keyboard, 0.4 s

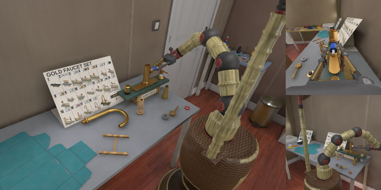R 162 593 1221, -70 23 -68, -70 0 72, 26. Base. Camera 818, 5 57 82, 100 -9 0

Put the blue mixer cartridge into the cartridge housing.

> a4 s4 x9
